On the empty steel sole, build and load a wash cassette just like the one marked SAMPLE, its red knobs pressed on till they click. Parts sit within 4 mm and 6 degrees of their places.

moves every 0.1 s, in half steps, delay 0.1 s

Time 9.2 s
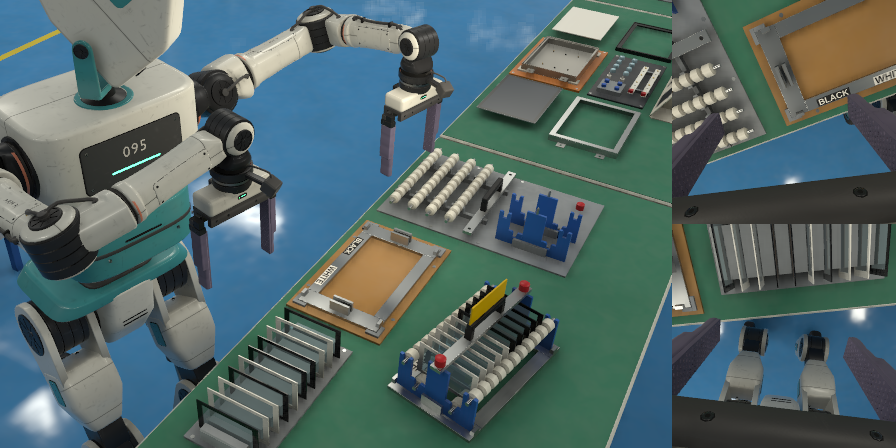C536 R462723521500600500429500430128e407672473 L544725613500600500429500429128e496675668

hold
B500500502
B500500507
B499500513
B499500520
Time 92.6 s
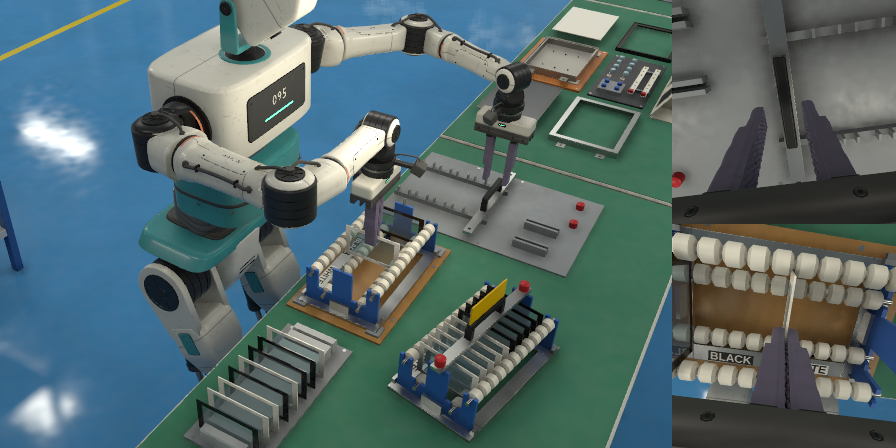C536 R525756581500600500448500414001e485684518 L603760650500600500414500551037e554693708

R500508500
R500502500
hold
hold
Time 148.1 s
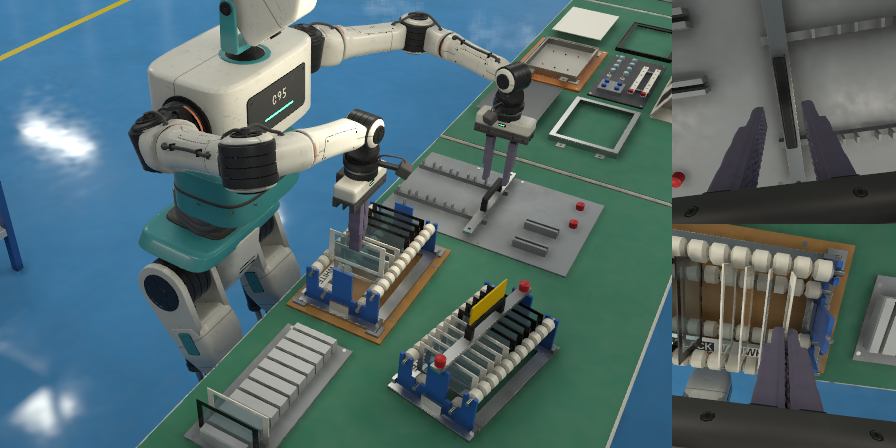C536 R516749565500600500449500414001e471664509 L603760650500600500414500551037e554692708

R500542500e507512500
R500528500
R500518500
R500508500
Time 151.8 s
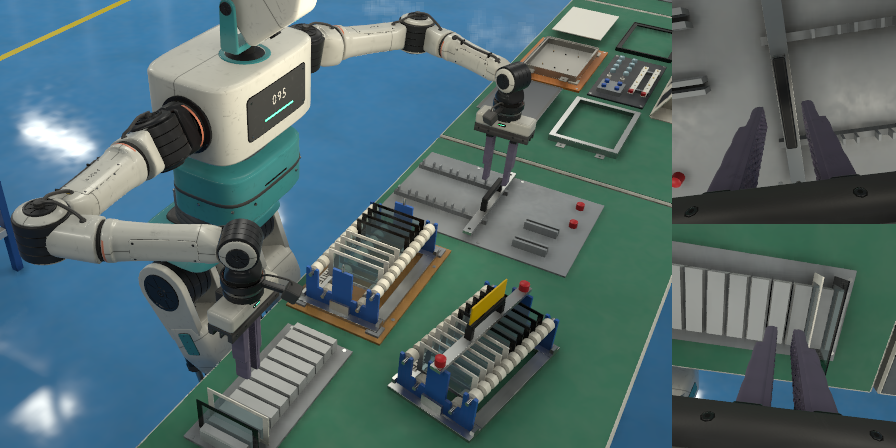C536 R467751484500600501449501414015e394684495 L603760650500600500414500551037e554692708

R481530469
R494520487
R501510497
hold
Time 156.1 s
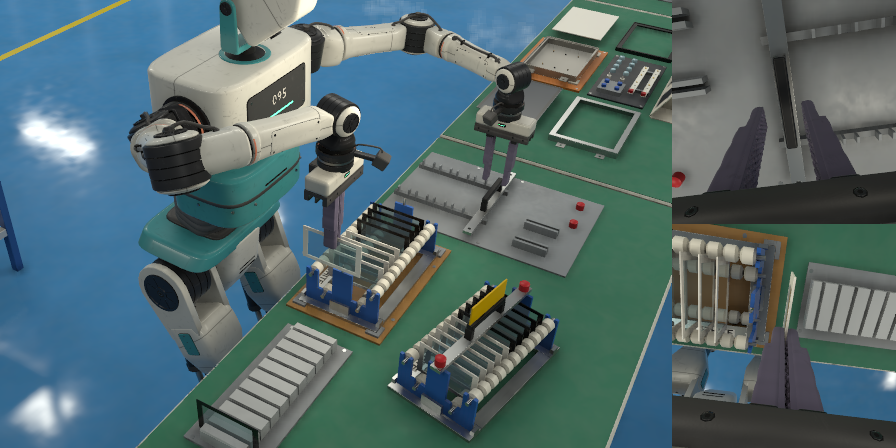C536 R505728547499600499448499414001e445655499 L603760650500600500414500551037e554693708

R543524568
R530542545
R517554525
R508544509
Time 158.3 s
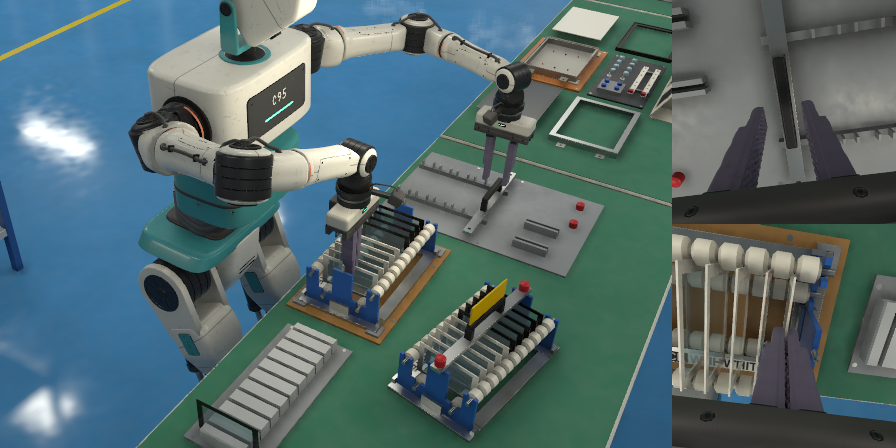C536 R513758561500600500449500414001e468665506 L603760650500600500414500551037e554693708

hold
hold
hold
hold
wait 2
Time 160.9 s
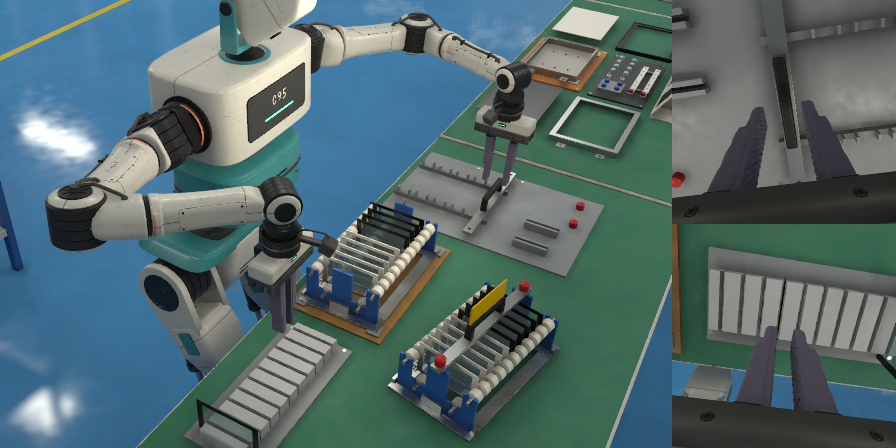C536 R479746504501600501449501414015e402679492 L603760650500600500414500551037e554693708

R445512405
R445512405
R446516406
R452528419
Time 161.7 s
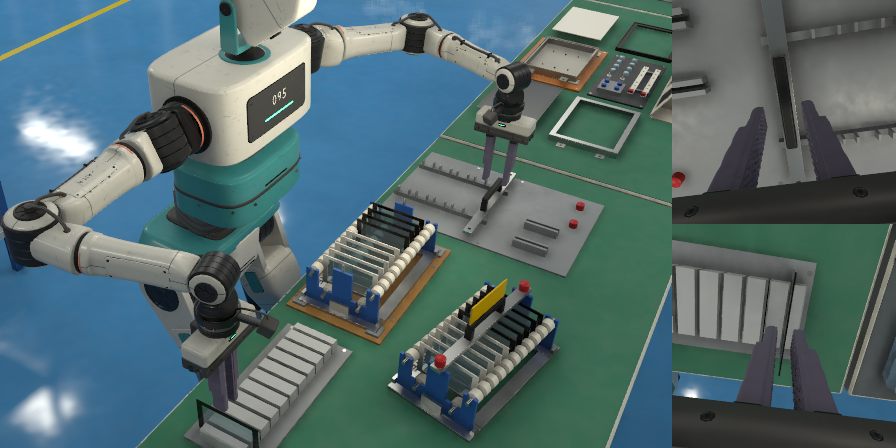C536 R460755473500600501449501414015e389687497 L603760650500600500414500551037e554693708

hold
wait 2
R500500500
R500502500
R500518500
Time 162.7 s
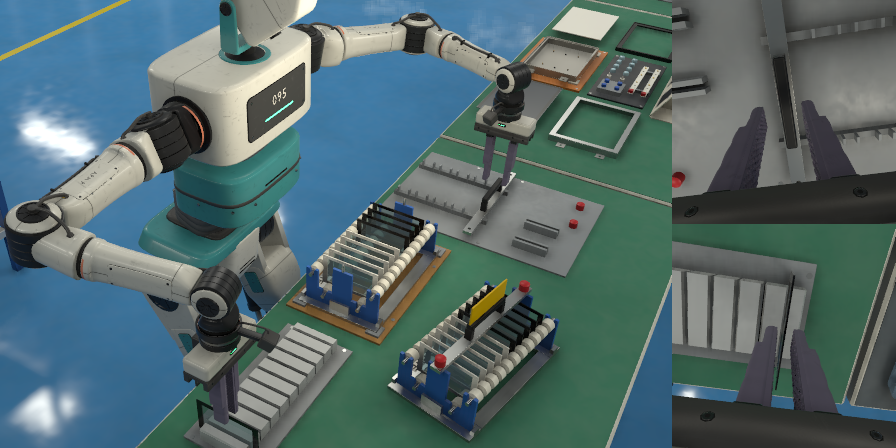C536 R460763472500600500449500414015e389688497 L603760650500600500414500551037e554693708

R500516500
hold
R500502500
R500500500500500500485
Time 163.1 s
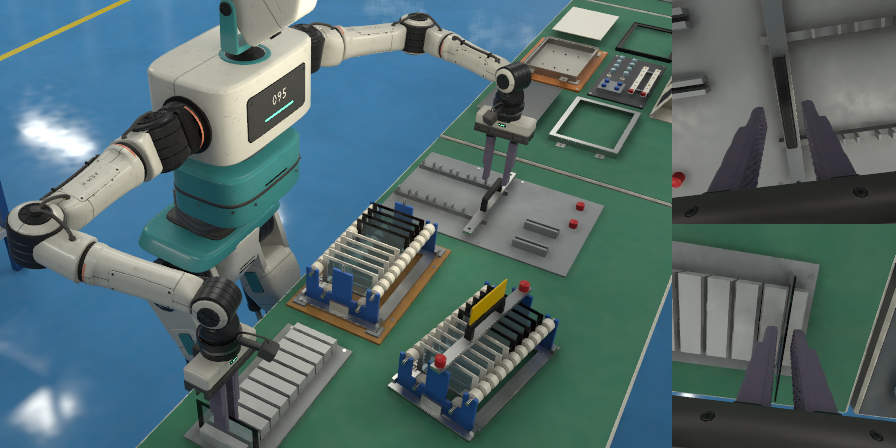C536 R460767472500600500449500414015e390688497 L603760650500600500414500551037e554693708

hold
hold
hold
hold
hold
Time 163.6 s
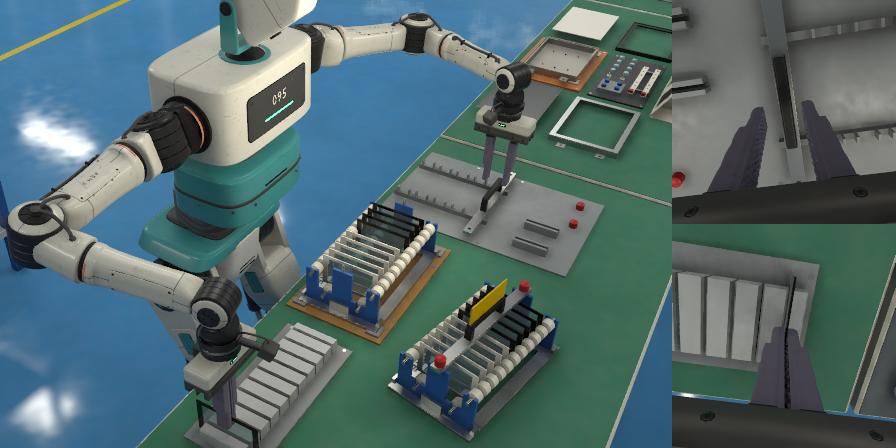C536 R460767472500600500449500414001e390688497 L603760650500600500414500551037e554693708

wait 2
R500472500
R500442500
R502418503
R504404507
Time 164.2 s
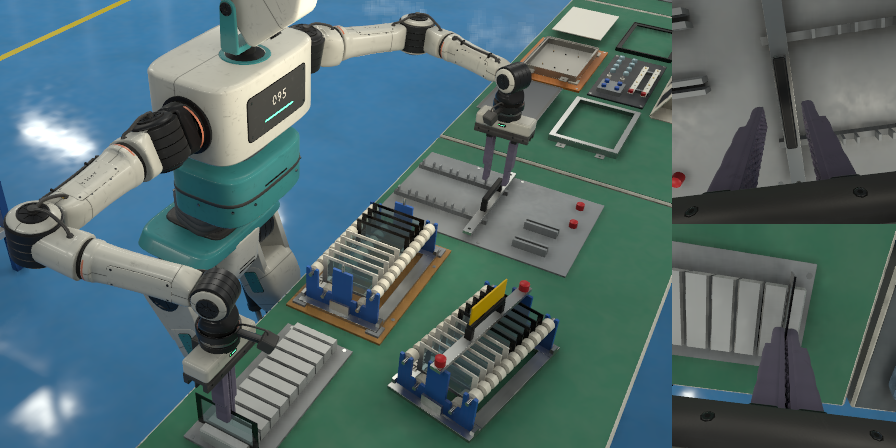C536 R460758473500600500449500414001e389687497 L603760650500600500414500551037e554693708

R510400517
R520406533
R532422553
R541438569
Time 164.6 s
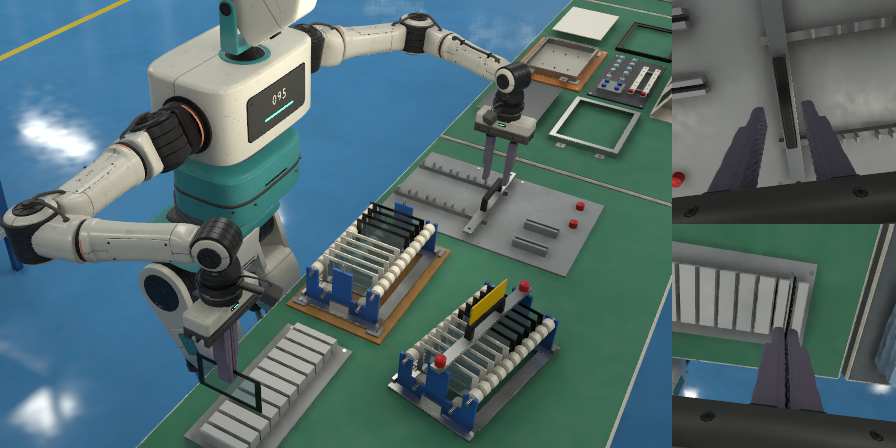C536 R463737478501600500449500414001e392684496 L603760650500600500414500551037e554693708

R547458579e539462488
R551474584
R553484587
R555496591
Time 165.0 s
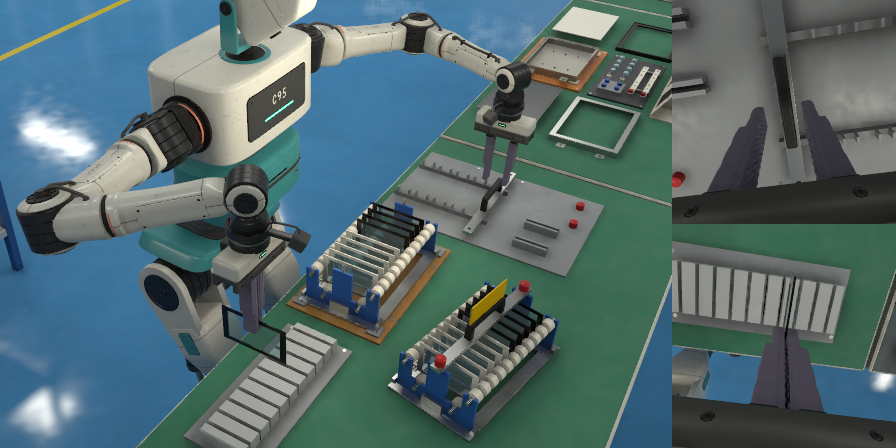C536 R473729496500600499449499414001e402676493 L603760650500600500414500551037e554693708

R556500590
R555500591
R555500591e574458500
R555502591e580456505
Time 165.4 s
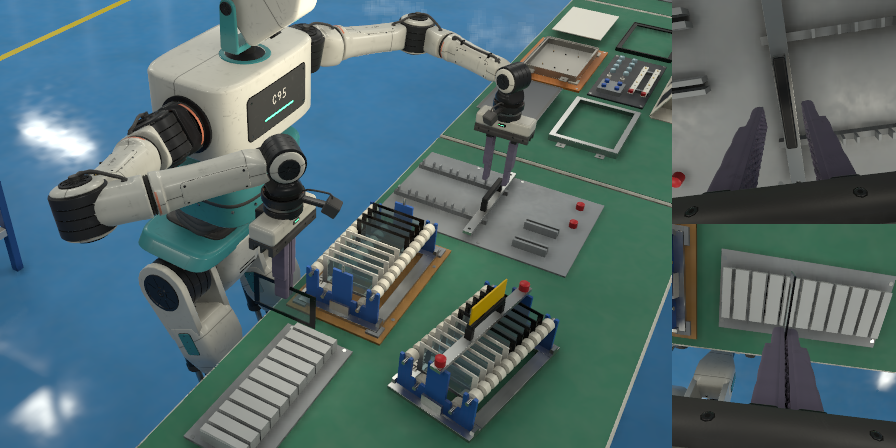C536 R484728513500600499449499414001e413670491 L603760650500600500414500551037e554693708

R556500590e585460510
R556500590e589464516
R556502590e591468523
R556502590e592470529
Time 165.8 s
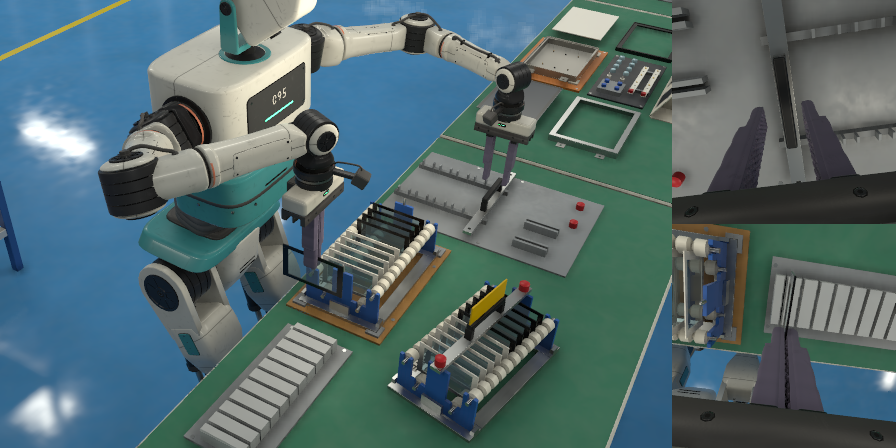C536 R496728533499600499449499414001e433661494 L603760650500600500414500551037e554693708

R556500590e592472536
R555500591e590476544
R556500593e588482550
R556500590e585486556
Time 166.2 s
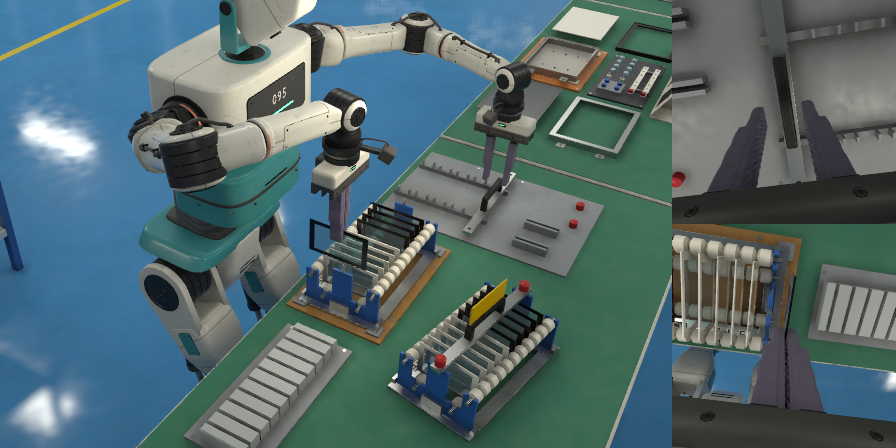C536 R508728553499600499449499414001e453654502 L603760650500600500414500551037e554693708

R556504590e579488562
R556508590
R554516586
R548528581
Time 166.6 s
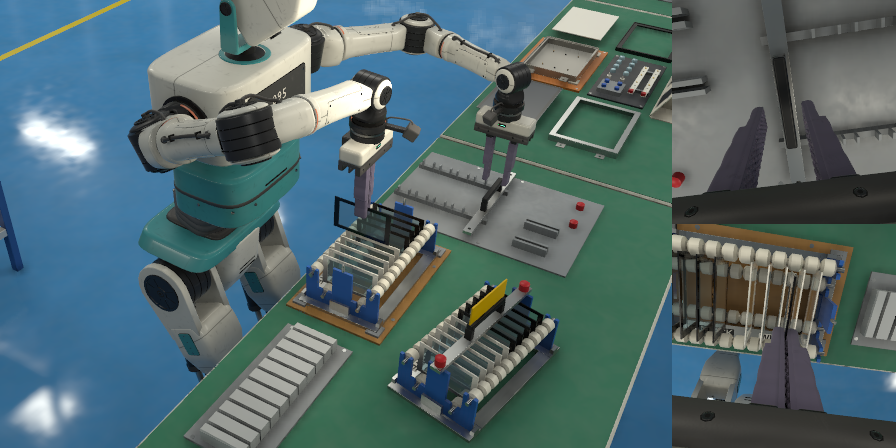C536 R520729573499600499449499414001e472652516 L603760650500600500414500551037e554693708

R538540559
R523546535
R511538514
R504522502
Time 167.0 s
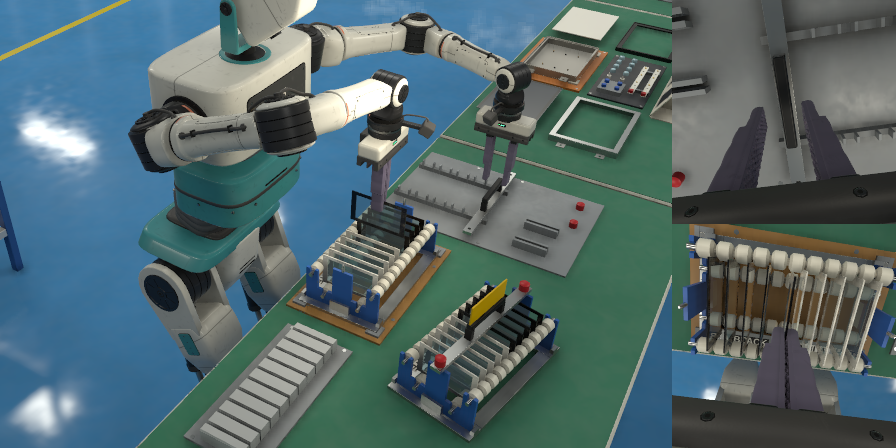C536 R528738586499600500449499414001e485657528 L603760650500600500414500551037e554693708

R500510500
hold
hold
hold
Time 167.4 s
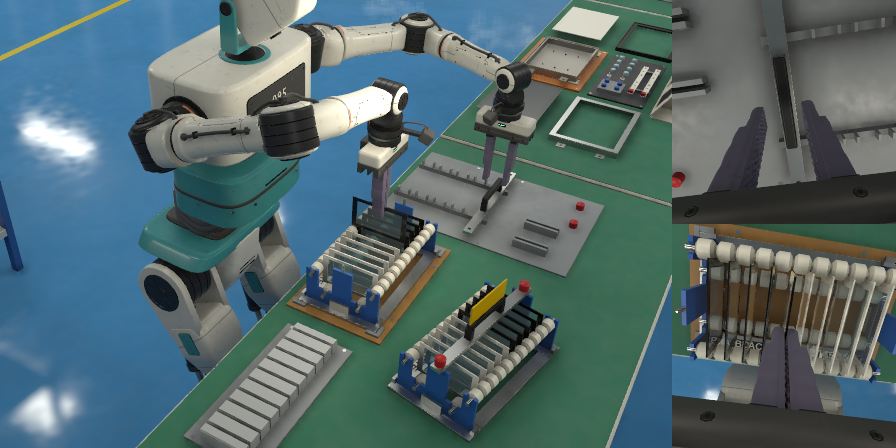C536 R528740587500600500449500414001e485657527 L603760650500600500414500551037e554693708

R501518497
R501538497e507510503
R500552500
R500556500
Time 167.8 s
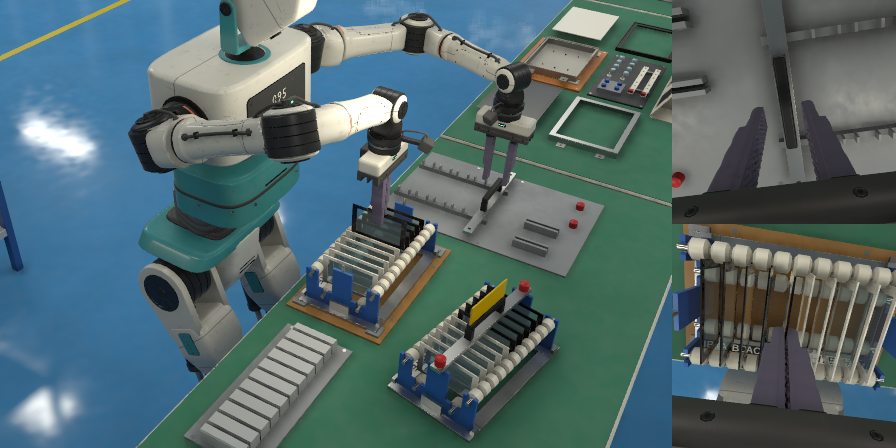C536 R528746586500600500449500414001e485659527 L603760650500600500414500551037e554693708

R500552500
R502540499
R500528500
R500518500
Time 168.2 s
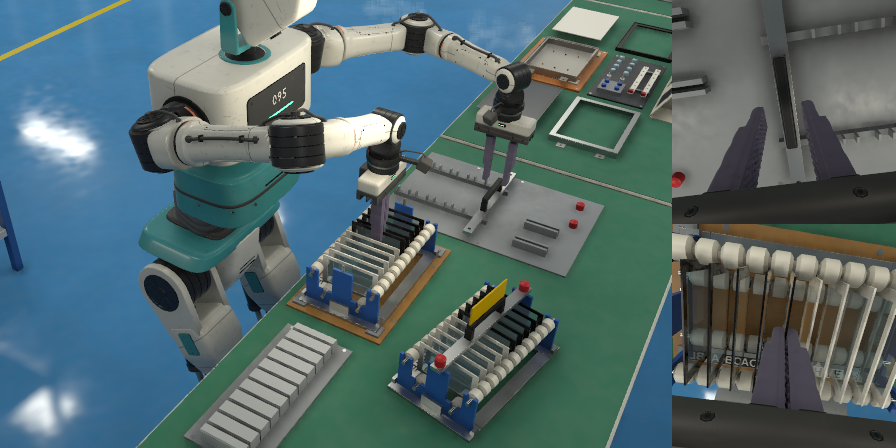C536 R528756586500600500449500414001e488664528 L603760650500600500414500551037e554693708

R500510500
hold
hold
R500500500500500500514
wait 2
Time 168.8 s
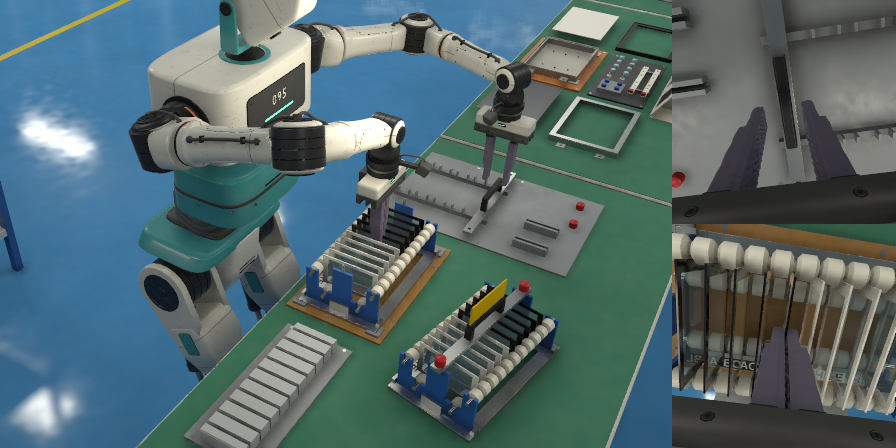C536 R528758586500600500449500414001e488665528 L603760650500600500414500551037e554693708

hold
hold
hold
hold
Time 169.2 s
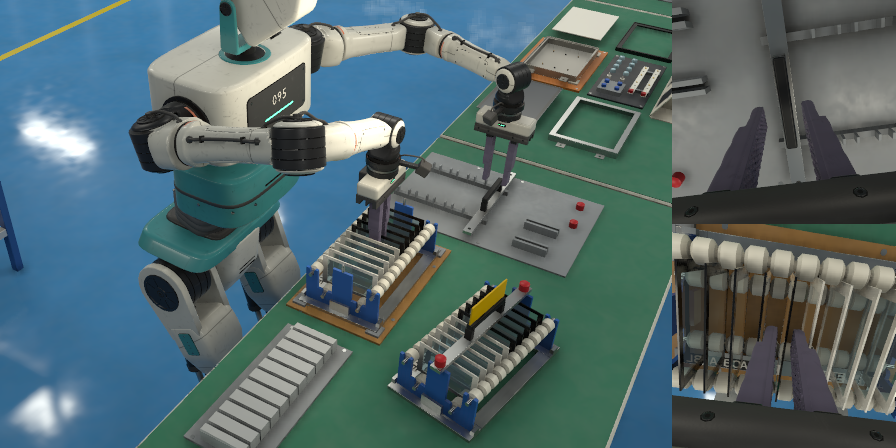C536 R528758586500600500449500414015e488665528 L603760650500600500414500551037e554693708

hold
hold
R500472500 L498518501
R499444498 L497534502
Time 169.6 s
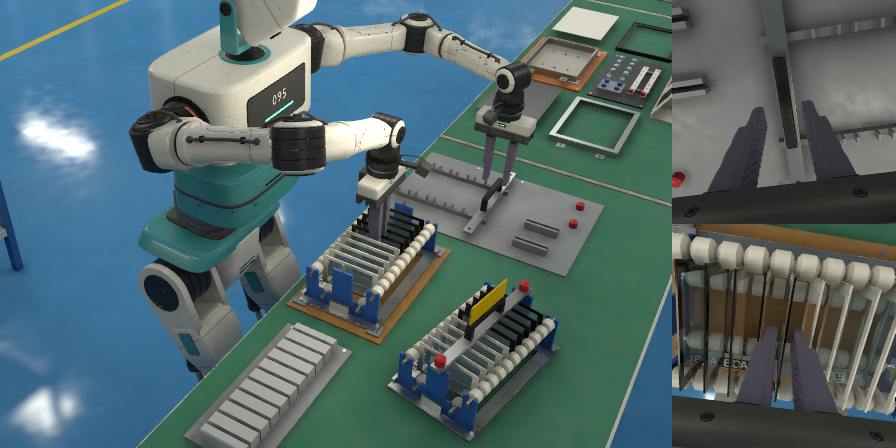C536 R528756586500600500449500414015e488664528 L603762650500600500414500551037e554693708

R493434488 L497540502
R484442473 L497536499
R468460447e454472455 L499526498
R454478423e437478438 L500514500500500500463
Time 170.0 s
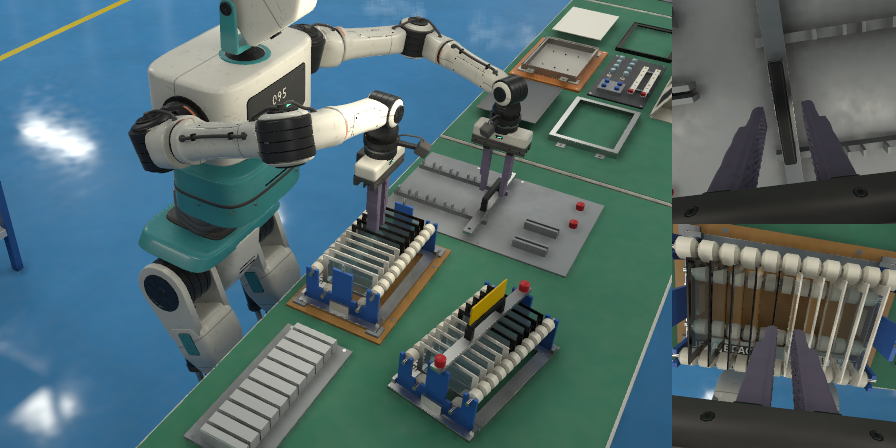C536 R526744582500600500449500414015e484659524 L602769651500600500414500551037e554695708

R446490411 L500506500
R444498407
R444502407 L500500500
R444500407
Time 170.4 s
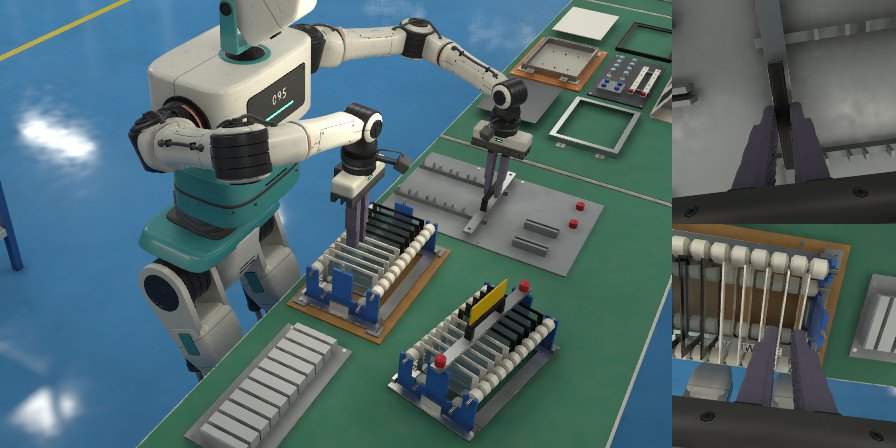C536 R512742560501600501449501414015e463658505 L602770650500600500414500551014e554696708

R442500407e405510447
R440498408e399510456
R437496412
R436494413
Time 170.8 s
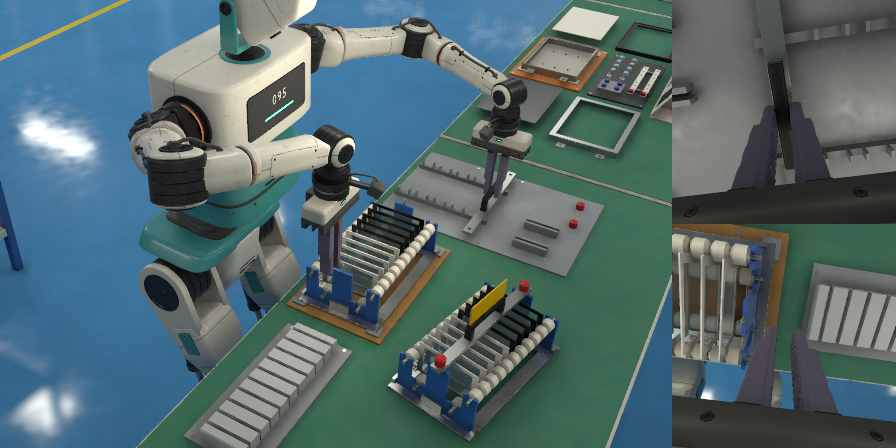C536 R499742540501600501449501414015e439662494 L602770650500600500414500552014e554696708

R434494414
R434494414
R434492414e396534497
R434492414e403536505
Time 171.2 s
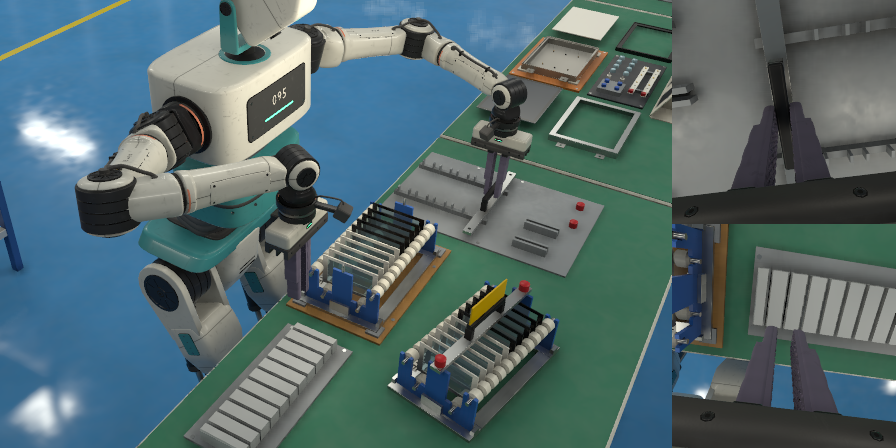C536 R486741523501600501449501414015e421668491 L602770650500600500414500552014e554696708

R440494419
R447496427
R462496448
R479496473
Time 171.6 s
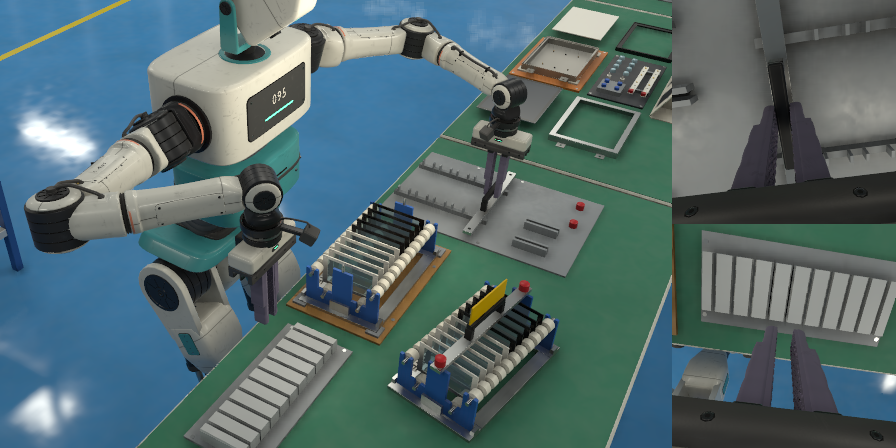C536 R473739506501600501449501414015e399679493 L602770650500600500414500551014e554696708

R493498488
hold
hold
hold
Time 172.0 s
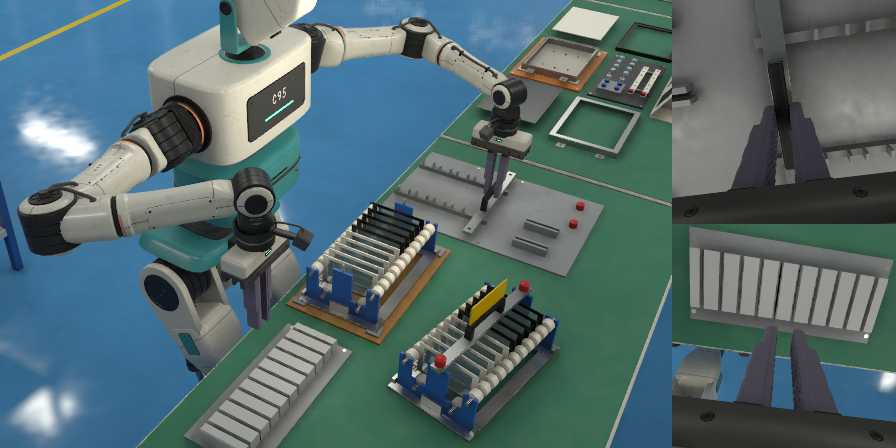C536 R472739505500600500449500414015e398679494 L602770650500600500414500551014e554696708

L500474500
L500444500
L501414497
R499500498 L495398496
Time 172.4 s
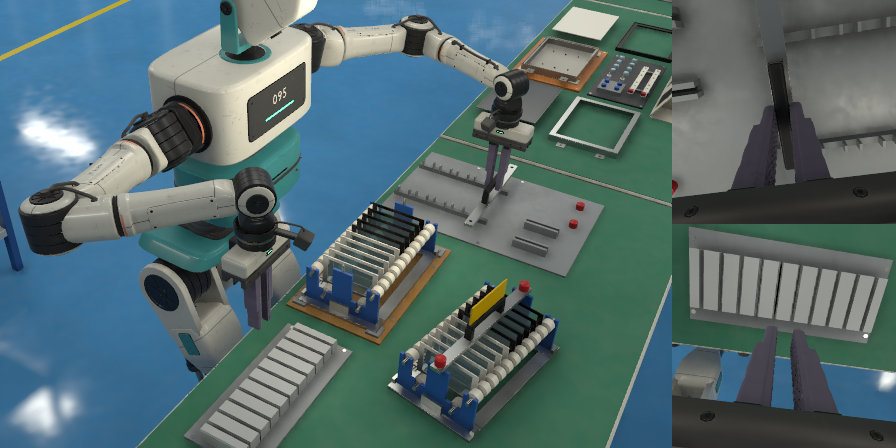C536 R472739505500600500449500414015e398679494 L602763651500600500414500551014e554694708

L488394488
L478402478
L461418465
Re500502500 L446438453e508478486
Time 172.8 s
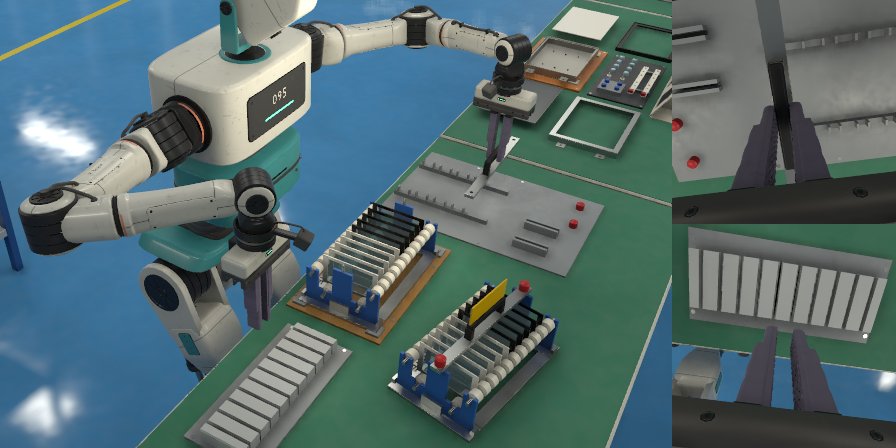C536 R472739504500600500449500414015e398679494 L597739646500600500414500551014e555688706

L433464440e509484483
L428484434
L424494431
L423498430
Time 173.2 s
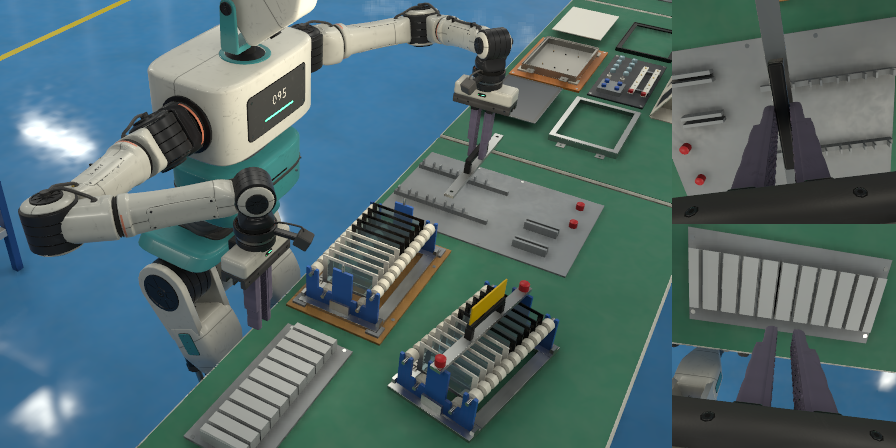C536 R472739504500600500449500414015e398679494 L581734632500600500414500551014e558686701

L424498431
L424496431
L422496433e516492446
L422498433e516490437
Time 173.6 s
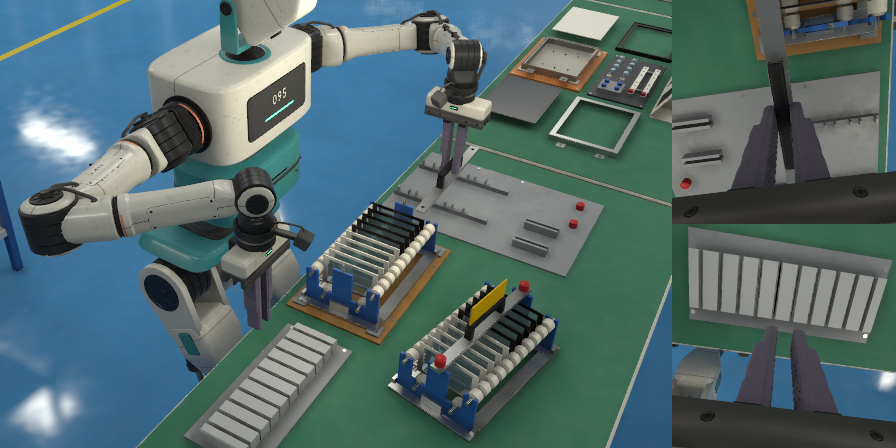C536 R472739504500600500449500414015e398679494 L564734617500600500414500551014e562685689

L423498430e514494431
L423498430e511492426
L424496431e506472429
L424496431e501468425
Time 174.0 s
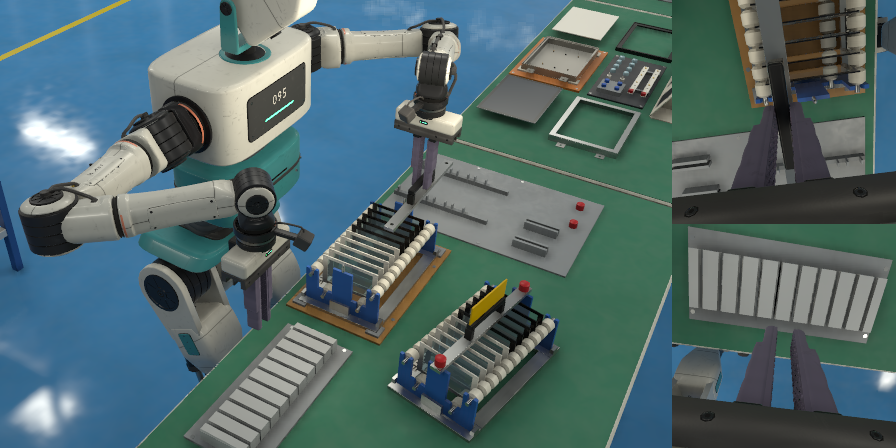C536 R472739504500600500449500414015e398680494 L547734602500600500414500551014e564682673

L422498433e497482418
L425500433e493488418
L434506441e489498423
L446510453e488504437
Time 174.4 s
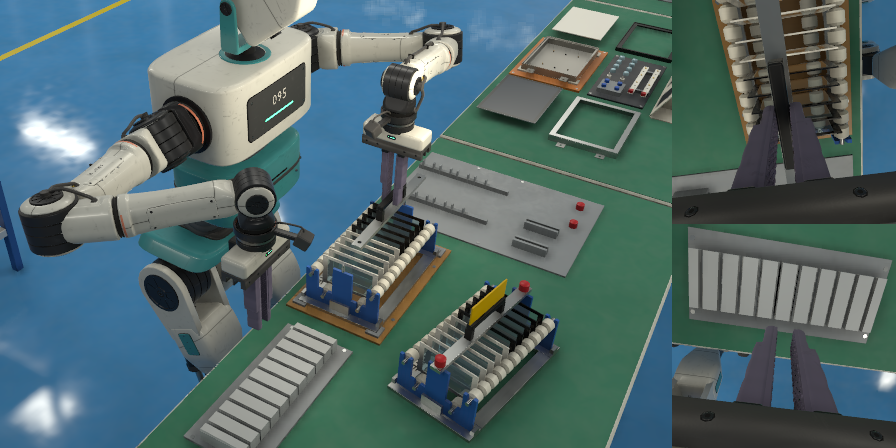C536 R472739504500600500449500414015e398680494 L531735587500600501414500551014e562679654

L466514471e492504463
L488512488
L498506497
hold
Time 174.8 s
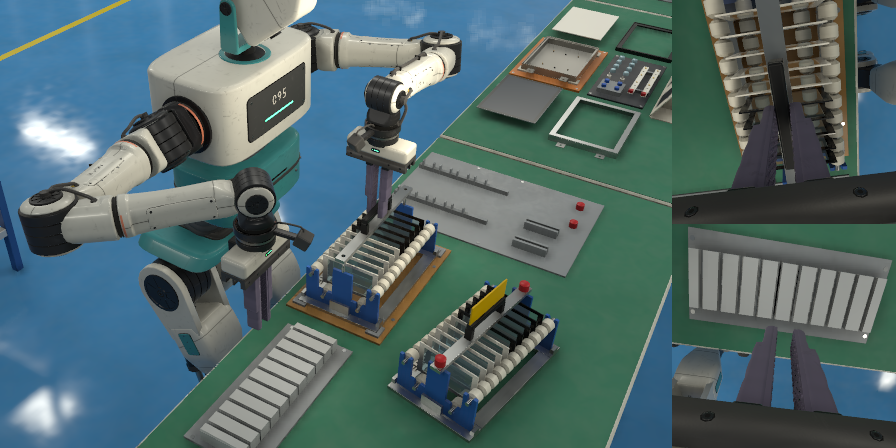C536 R472739504500600500449500414015e398679494 L527738583500600500414500551014e561680649

hold
hold
L501510502
L502524503
L501526502
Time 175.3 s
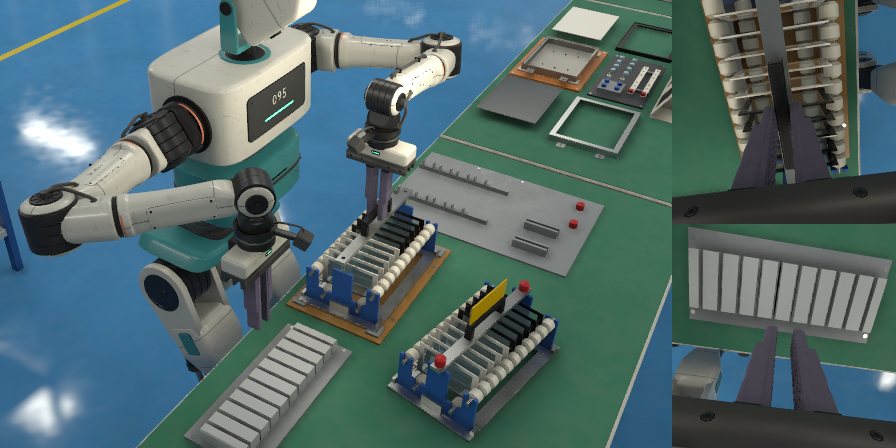C536 R472739504500600500449500414015e398680494 L527740583500600500414500551014e561681649

L498522501
L498518501
L500516500
L500508500
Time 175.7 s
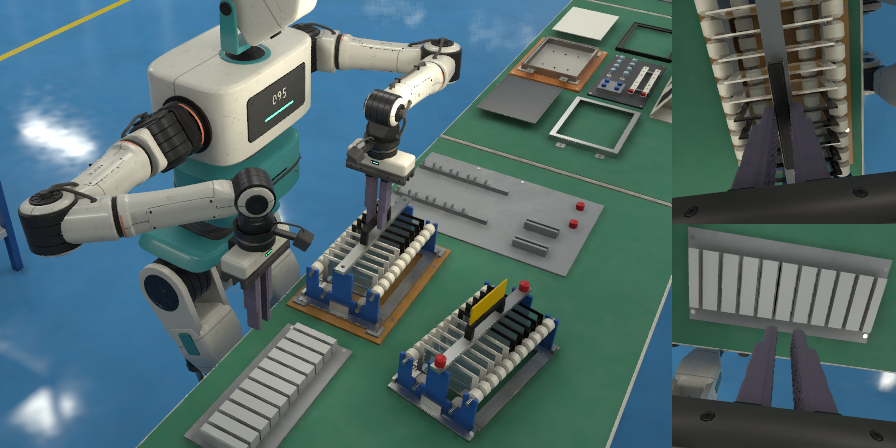C536 R472739504500600500449500414015e398680494 L527745584500600500414500551014e562684650

hold
hold
L500500500500500500523
hold
hold
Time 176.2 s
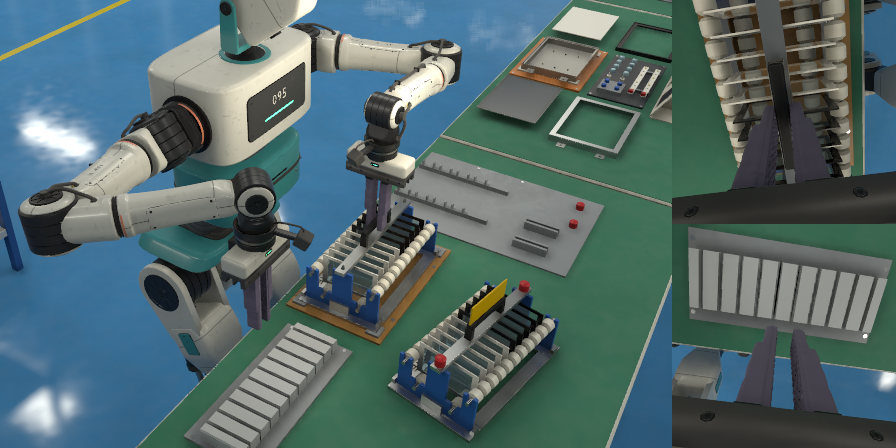C536 R472739504500600500449500414015e398680494 L527746584500600500414500551015e562685650

hold
hold
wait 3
L500476500
L504452502
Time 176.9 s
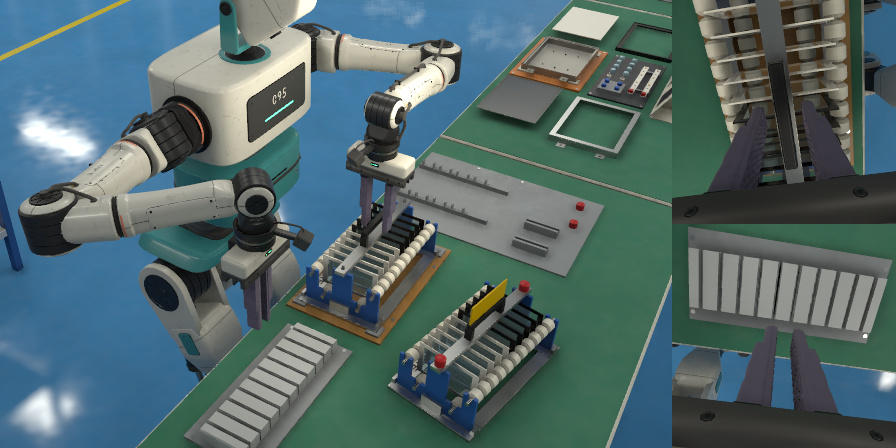C536 R472739504500600500449500414015e398680494 L527745584500600500414500551037e562684650

L517450509497492499500
L536462518496484498500
L559480532496474498500
L576496541493466497500
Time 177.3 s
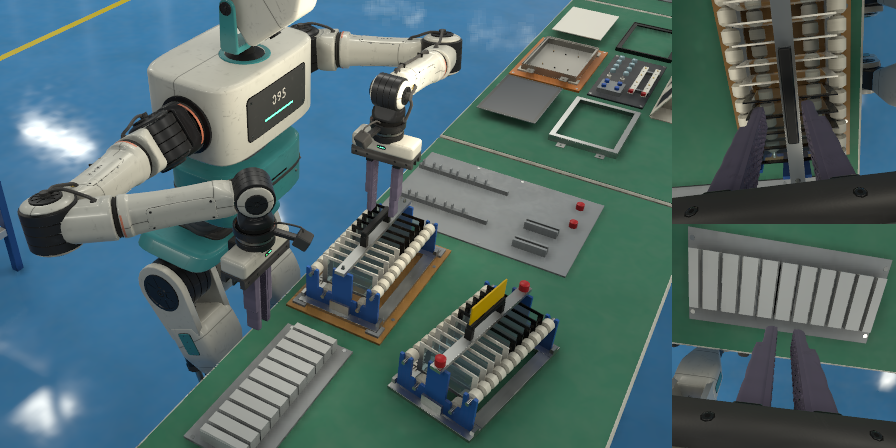C536 R472739504500600500449500414015e398680494 L533736586501600498410502544037e563680657

L582504544492464495500e508504584
L585508544492464495500e503502582
L585510544493464497500
L585508544493464497500
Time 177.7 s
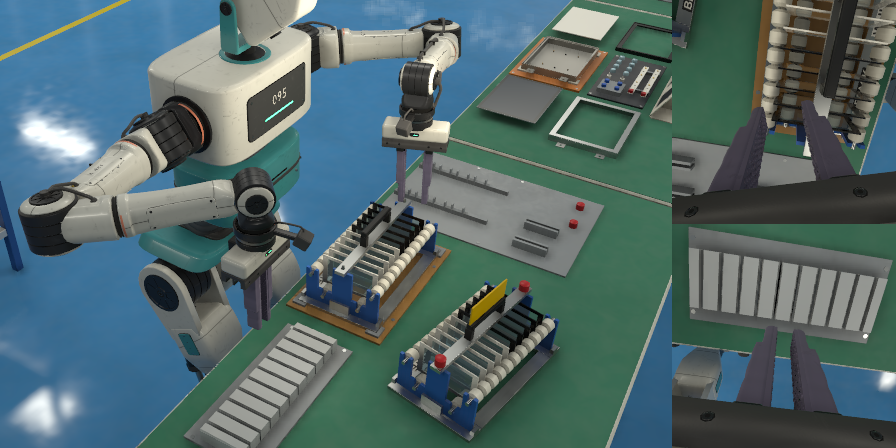C536 R472739504500600500449500414015e398680494 L551737596505600493402506517037e564682675

L584508543492464495500
L582510544492462495500
L585512544492462495500
L585514544492464495500
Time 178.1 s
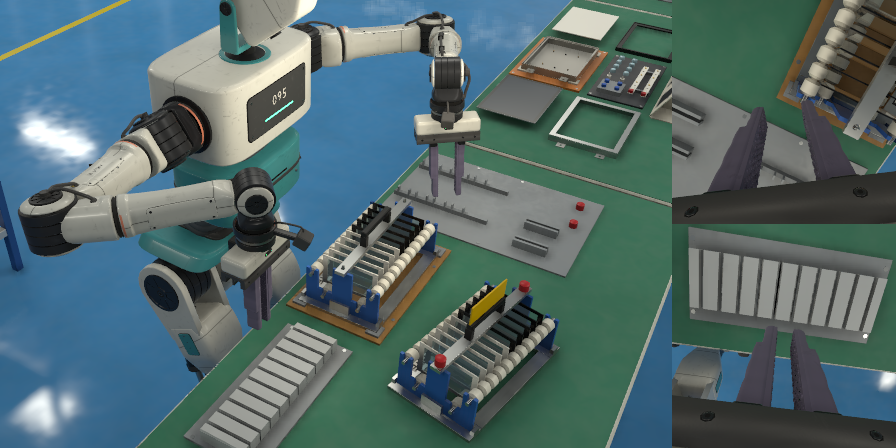C536 R472739504500600500449500414015e398680494 L567739605509599490401509492037e563684686

L584516543492464495500
L586514542492464495500e488506535
L586516542492464495500e490504530
L584518543492464495500e489504525
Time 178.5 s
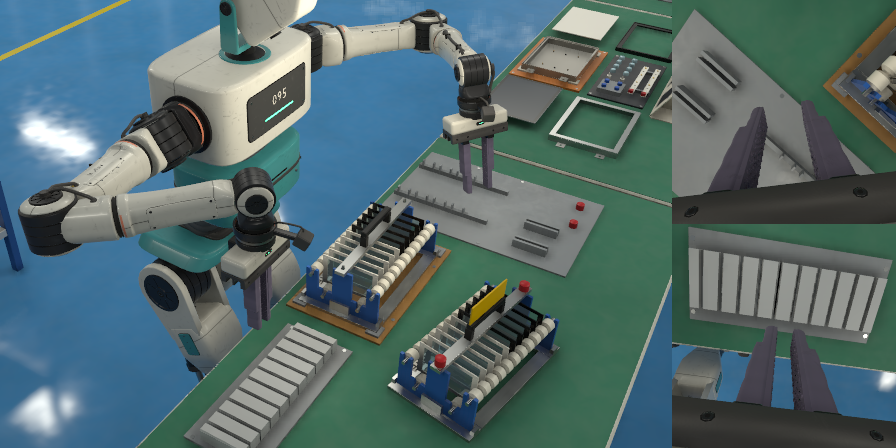C536 R472739504500600500449500414015e398679494 L589742616516598487408510461037e559686697

L584520543492464495500
L585518540492464495500
L586518542492462495500
L584520543492462495500
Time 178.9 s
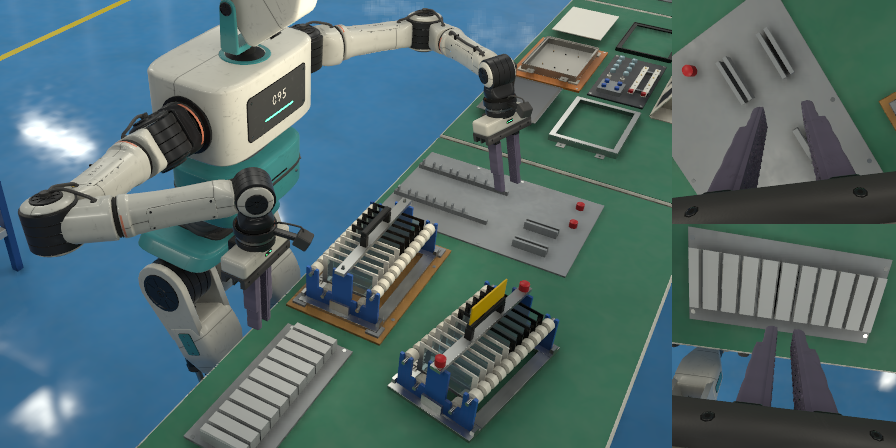C536 R472739504500600500449500414015e398680494 L608747625522597487423509437037e558688700

L586520542494464494500
L585520540494464494500
R500500500 L583520541491464493500
L584520543491464493500e504504488
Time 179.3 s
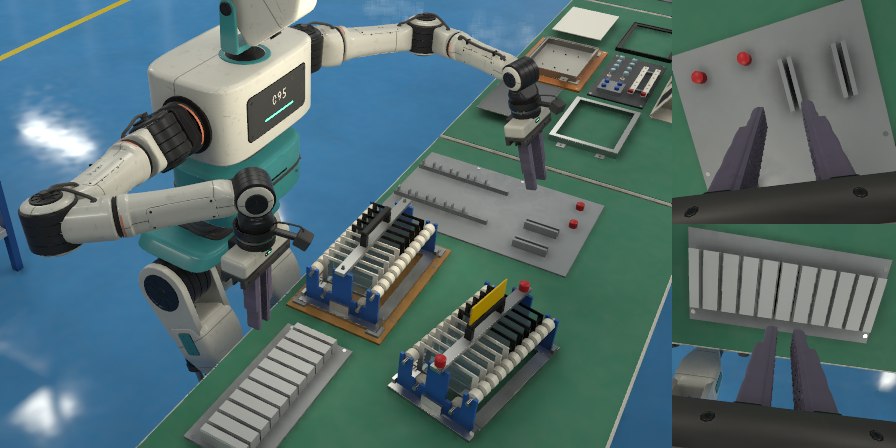C536 R472739504500600500449500414015e398680494 L626751634529595489445507417037e559691699

L587520543492464495500
L585520540492464495500
L583530541492464495500
L582540539494464494500
